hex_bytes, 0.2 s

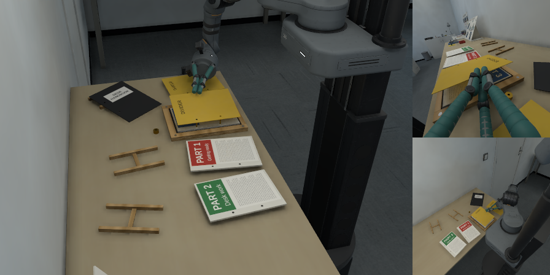R -32 744 1329, -14 14 -98, -84 -54 4, 5. Base. Camera 814, 0 58 82, 100 0 0

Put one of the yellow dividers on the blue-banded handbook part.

7D27E1801800800800FFF800800800
